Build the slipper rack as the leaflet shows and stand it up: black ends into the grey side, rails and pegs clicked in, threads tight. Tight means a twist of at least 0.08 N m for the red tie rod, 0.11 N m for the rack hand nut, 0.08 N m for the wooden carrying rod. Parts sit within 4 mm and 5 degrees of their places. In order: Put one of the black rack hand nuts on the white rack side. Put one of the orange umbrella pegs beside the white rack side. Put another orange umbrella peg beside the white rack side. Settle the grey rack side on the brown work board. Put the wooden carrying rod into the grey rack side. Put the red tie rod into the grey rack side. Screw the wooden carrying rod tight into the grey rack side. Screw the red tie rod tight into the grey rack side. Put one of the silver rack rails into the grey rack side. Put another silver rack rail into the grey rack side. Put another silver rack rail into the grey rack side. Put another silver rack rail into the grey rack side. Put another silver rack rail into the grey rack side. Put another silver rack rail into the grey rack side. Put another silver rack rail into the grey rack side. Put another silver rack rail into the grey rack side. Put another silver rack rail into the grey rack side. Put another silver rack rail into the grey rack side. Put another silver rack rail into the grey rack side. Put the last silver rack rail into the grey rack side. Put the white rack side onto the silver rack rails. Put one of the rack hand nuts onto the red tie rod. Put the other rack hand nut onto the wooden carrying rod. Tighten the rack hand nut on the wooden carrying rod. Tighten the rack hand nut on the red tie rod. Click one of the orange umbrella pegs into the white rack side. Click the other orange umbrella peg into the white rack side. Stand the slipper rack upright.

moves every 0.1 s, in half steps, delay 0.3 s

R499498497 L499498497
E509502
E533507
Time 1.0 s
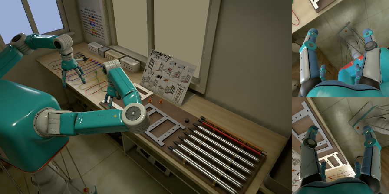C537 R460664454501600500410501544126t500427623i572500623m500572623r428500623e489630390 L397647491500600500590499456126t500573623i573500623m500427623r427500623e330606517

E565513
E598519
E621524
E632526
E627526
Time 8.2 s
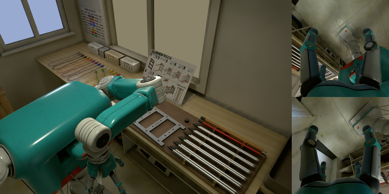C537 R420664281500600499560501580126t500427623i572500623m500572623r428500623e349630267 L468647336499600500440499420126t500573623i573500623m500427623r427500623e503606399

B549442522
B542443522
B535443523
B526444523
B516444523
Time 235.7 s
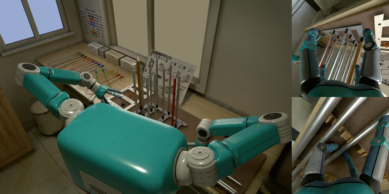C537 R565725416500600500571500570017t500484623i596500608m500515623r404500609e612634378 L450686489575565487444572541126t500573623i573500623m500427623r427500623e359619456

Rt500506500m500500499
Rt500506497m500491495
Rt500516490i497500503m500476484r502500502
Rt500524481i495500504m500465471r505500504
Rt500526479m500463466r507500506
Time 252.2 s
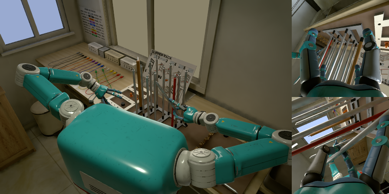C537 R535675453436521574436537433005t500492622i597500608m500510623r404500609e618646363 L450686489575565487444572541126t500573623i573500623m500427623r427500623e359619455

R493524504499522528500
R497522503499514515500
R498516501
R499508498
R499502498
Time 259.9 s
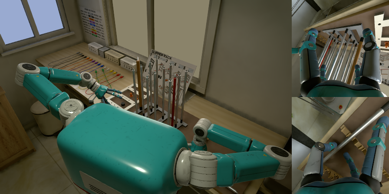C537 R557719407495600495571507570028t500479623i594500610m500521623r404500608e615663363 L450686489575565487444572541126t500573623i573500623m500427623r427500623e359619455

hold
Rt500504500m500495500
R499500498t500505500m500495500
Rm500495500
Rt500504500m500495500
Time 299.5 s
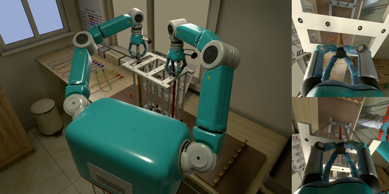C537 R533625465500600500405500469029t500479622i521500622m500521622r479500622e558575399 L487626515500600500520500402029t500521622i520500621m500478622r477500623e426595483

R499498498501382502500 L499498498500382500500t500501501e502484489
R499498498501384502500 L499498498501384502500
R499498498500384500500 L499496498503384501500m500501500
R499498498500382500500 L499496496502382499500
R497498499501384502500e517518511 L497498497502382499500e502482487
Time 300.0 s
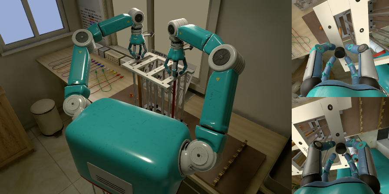C537 R533625465500600500485500401037t500474623i525500623m500525623r475500623e566580402 L487626515500600500597500474038t500525623i525500623m500474623r474500623e426591481

R499498496501384502500 L497498499502384499500
R499498496501384502500 L499496498503384501500
R499498498500382500500 L499498498501382502500
R499498498500384500500 L499498498500384500500
R497498499501384502500 L497496499502384499500
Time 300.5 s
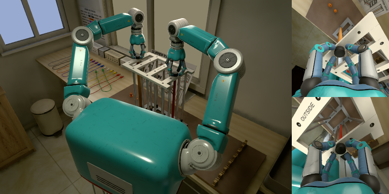C537 R533625465500600500582500443037t500474623i525500623m500525623r475500623e571586406 L487625515500600500566500576038t500526623i525500623m500474623r474500623e427587478

R497498497501382502500e506518511 L499496498503382501500
R499496498501382502500 L499496496503382501500
R499496498501384502500e504514507 L499498496502384499500
R499500498500382500500e503504501 L499498498502382499500
R499502498502382499500e503502501 L499500498503382501500e504494494
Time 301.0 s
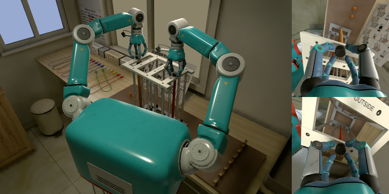C537 R533625465500600500587500549037t500474623i525500623m500525623r475500623e574593410 L487626515500600500461500592038t500526623i525500623m500474623r474500623e429583474

R499500498501382502500e502500499 L499500498503382501500
R499500498501392502500t500503500i496500500m500497500r503500500 L497502499500392500500t500495500i497500501m500505500r503500501
R497498499500434500500t500511500i489500500m500489500r511500500 L499498498500434500500t500489500i489500501m500512500r511500501
R499498496500476500500 L499498498500476500500t500491500i491500500m500509500r510500500
Rt500502500i496500499m500496499r504500499 Lt500494498i492500497m500508497r508500497
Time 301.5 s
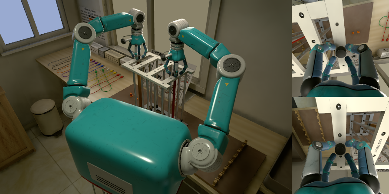C537 R533625465500600500496500600037t500474623i525500623m500525623r475500623e575594411 L487626515500600500400500507038t500526623i525500623m500474623r474500623e430580471

R499498498t500505497i490500495m500490495r510500495 Lt500490494i488500492m500512492r513500492
Rt500512493i481500489m500481489r519500489 Lt500486491i483500489m500518488r519500488
Rt500515491i478500487m500478487r523500487 Lt500489494i488500493m500513493r514500492
R499500498t500509495i486500492m500486493r515500492 L499496496t500490495i489500494
R499500498500508500500i486500493r514500493 L499498496502508499500r512500494
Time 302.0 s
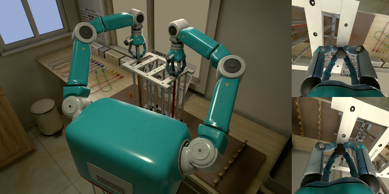C537 R533626465500600500476500597024t500481623i518500623m500518623r481500623e575595412 L487627515500600499401500487022t500518623i517500622m500483622r481500622e431579470

R499500498500550500500m500487494 L499498498500550500500r513500494
R499500498499594498500 L501498497497594499500
R499500498499612498500t500510495i485500493m500486493r516500492e493478486 L499498498497612499500i488500494m500513493r514500493
R499500498499616498500t500511494i483500491m500484491r518500490 L499498498500616500500
R499500498499616498500t500513494i481499490m500482490r520499489 L501498497500616500500t500488494i486500493m500515492r516500492
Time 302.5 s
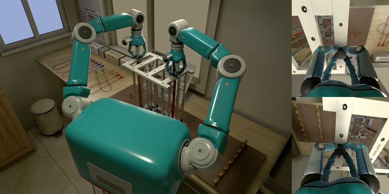C537 R533626465500600500502500600022t500481622i517500622m500517622r481500622e575595411 L487627515500600500401500513021t500518622i517500621m500483621r481500622e430580471

R499500498500618500500t500514493i480499489m500480489r521499488e491476486 L501498497497618499500t500486492i483500491m500517490r518500490
R499500498500618500500i480499489 L501498497497618499500t500485492i482500490m500518490r519500490
R499498496499616498500i480499489r521499488 L501498497498616501500
R499498498499616498500 L503496497498616501500
R499498498499616498500e484476484 L503496497497618499500e499512509
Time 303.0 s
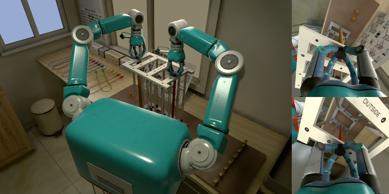C537 R533626465500600500590500543022t500482621i517500622m500517622r482500622e573589408 L487627515500600500467500595021t500518622i517500621m500483621r482500621e427585476

R499498498502618499500 L503498497499618498500
R499498496501618497500 L502496495500618500500
R499498498499616498500e477478487 L503496497498618501500
R497498499500616500500 L503498497497616499500
R497498497500616500500 L502498495497616499500
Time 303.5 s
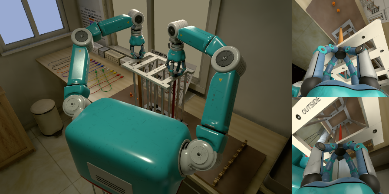C537 R533626465500600500578500438022t500482621i517500622m500517622r482500622e569583404 L487627515500600500570500571020t500517622i517500621m500483621r482500621e426589480

R499498498500616500500e470480487 L502496495498618501500
R499498498499616498500 L502496495498618501500e502510506
R497498497501616497500 L502496495498616501500
R497498499501616497500 L502498495498616501500
R499498498500616500500t500513494i480499489r520499489 L502498495497618499500
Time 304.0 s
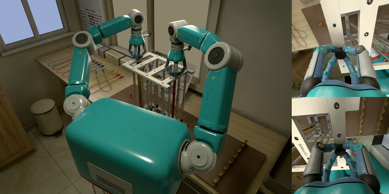C537 R533626465499600500479500402022t500482621i517500622m500517622r482500622e563577400 L487627515500600500595500468020t500517622i517500621m500483621r482500621e425594483

R499498498500616500500e477492495 L502496495497618499500
R499498498500616500500e491498499 L502496495500618500500e501508504
R499498498499616498500e501502502 L501498496500616500500e499496498
R499498498499610498500 L501496496498610501500
R499498498500566500500 L501496496498568501500
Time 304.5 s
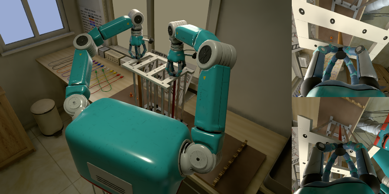C537 R533626465500600500403500475022t500482622i517500622m500517622r482500622e555573397 L487627515500600500514500401020t500517622i516500621m500483621r482500622e425598485

R499498498502524499500
R499498498t500513493i480499489r520499489 L501496496500504500500t500488494i487500493m500516492r515500492
R499498498500500500500i480499489r520499489 Lt500490495i489500495m500514493r513500494
Ri480499489r520499489 Lt500488494i487500494m500516492r516500493
Rt500510495i485499492m500485492r516499492 Lt500490495i489500495m500513494r513500494
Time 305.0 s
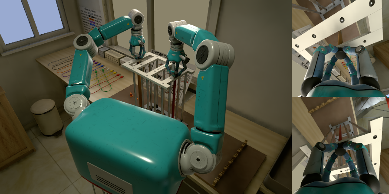C537 R533626465500600500408500538022t500482622i517500622m500517622r482500622e553572396 L487627515500600500452500412020t500517622i516500621m500483621r482500622e425598486

R499496498t500503499i495500498m500494498r506500498e510504503 L501494496t500497498i496500498m500505498r505500498
R499492498500492500500t500499500i501500500m500501500r499500500e519508506 L501492496500490500500t500501500i501500500m500499500r499500500
R499492498501450502500t500498500i502500500m500502500r498500500e531512511 L501490496500450500500t500502500i502500500m500498500r498500500e502486493
R499492498501406502500t500497500i503500500m500503500r497500500 L501490496502406499500t500503500i503500500m500497500r497500500e501482489
R499492496501388502500t500497500m500503500r497500500 L499490496502386499500t500503500i503500500m500497500r497500500e501482489
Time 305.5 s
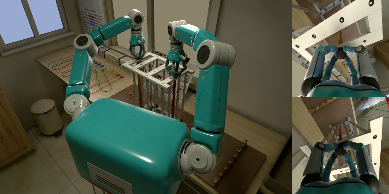C537 R533626465500600500407500537023t500481622i518500622m500518622r482500622e554573397 L487627515500600500453500412022t500518622i517500622m500483622r481500622e425598486

R499494496500384500500 L497494499502384499500i503500500m500498499r499500499
R499496498500384500500t500498500i503500500m500503500r497500500 L497496499502384499500
R499498498500384500500t500498500m500503500 L499496498500384500500
R499498498501384502500t500498501i503500501m500503501r497500501e521516512 L499496498500382500500
R499496498501384502500t500498501i503500501 L499498498503384501500
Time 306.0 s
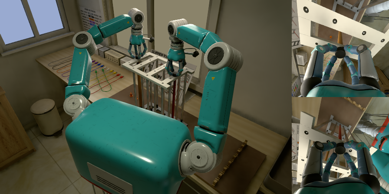C537 R533625465500600500414500449031t500477622i521500622m500522622r478500622e562577400 L487626515500600500541500409030t500522622i521500622m500478622r477500622e426595483

R497496497500384500500m500502501e517516511 L499498496503384501500e502480487
R497498499500384500500 L499498498502384499500t500501500i501500500
R499498498501384502500r499500500 L499496498502382499500m500499500
R499498498501384502500 L499496498500382500500
R499498498500382500500e512520511 L499496498502382499500e506482485
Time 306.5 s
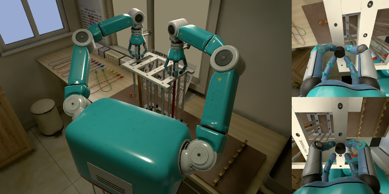C537 R533625465500600500508500400037t500475623i525500623m500525623r475500623e568582403 L487626515500600500600500496031t500522622i522500622m500478621r477500622e426591481

R499498498500384500500 L499496498503384501500t500501500i501500501m500499501r499500501
R497496497501382502500 L497496497503384501500
R499498498501384502500 L499498498502384499500i502500501m500499501r498500501
R499498498501384502500 L499498498502384499500t500501501m500499501e507482483
R497498499500382500500 L499498498500384500500t500501501i502500501m500499501
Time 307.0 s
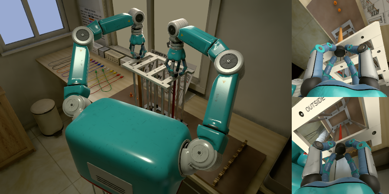C537 R533625465500600500593500463037t500475623i525500623m500525623r474500623e572588407 L487626515500600500547500588033t500524622i523500622m500476622r477500622e427586477

R499498496500384500500e504516511 L499496496500384500500t500501501
R499498498501386502500e504508505 L497496499503384501500t500501500m500499500r499500500
R499498498501384502500e503502501 L497498499503384501500i501500500
R499500498501382502500e500500500 L499500496502382499500e502494493
R499500498500384500500 L499500496502384499500e497502503
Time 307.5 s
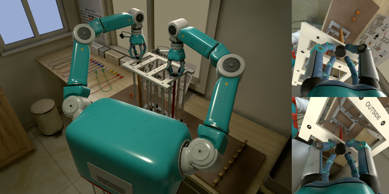C537 R533625465500600500574500567037t500475623i525500623m500525623r474500623e575594411 L487626515500600500442500581036t500525623i525500623m500475623r475500623e429582473

R497500499502392499500t500504500i496500500m500495500r504500500 L497500499500392500500t500496500i495500500m500504500r503500500
R497500499501432502500t500511500i489500500m500489500r511500500 L500500500500432500500t500489500i489500500m500511500r511500500
R501498496500476500500t500505499i493500498m500493498r506500498 L501498497500476500500t500496498i493500497m500506498r506500498
Rt500502500i497500500m500497500r502500500 Lt500498500i497500500m500502500r502500500
R497496499t500502499i498500499m500497499r502500499 Lt500501500i495500500m500505500
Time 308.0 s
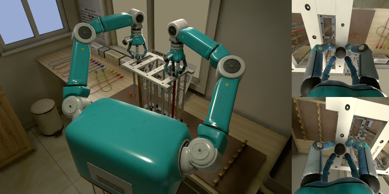C537 R533626466500600500481500598034t500477623i524500623m500524623r476500623e575596412 L487626515500600500400500492035t500524623i524500623m500476623r476500623e430580471

Rt500510497i489500496m500487495r512500496 Lt500492498i491500497m500509497r510500497
Rt500516493i479500490m500479489r521500490 Lt500486494i481500491m500518491r519500491
Rt500518491i475500486m500475486r524500487 Lt500486494i484500491m500516491
hold
R499496498 L497498499m500514493
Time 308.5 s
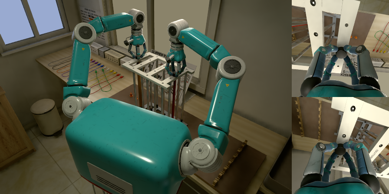C537 R533626465500600500476500597023t500482623i519500623m500519623r481500623e576597412 L487627515500600499401500487023t500520623i517500623m500483623r480500623e430580471

R499498498500508500500 L497500499502508499500
R499498498500550500500 L499500498500550500500
R497498499500594500500 L499500498498594501500
R497498499500612500500e494478487 L499500498497612499500t500487494i485500492m500515492r519500491
R499498498499616498500 L499500498499616498500t500485492i482500490m500517490r521500489
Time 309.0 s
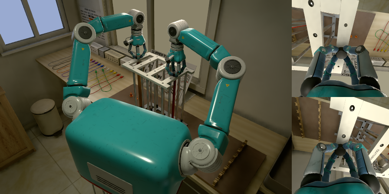C537 R533626465500600500483500599021t500483623i517500622m500517623r483500622e576597412 L487627515500600500400500494022t500519623i516500622m500484622r480500623e430580471

R499498498499616498500 L500500500499618498500t500483491i480500488m500519489r523500487
R499498498500618500500 L502500499498620501500i479500488m500520489r524500487
R499498498500616500500e491476486 L502500499498616501500
R499498498499616498500 L504500499499616498500t500483491
R499498498499616498500 L504500499497618499500
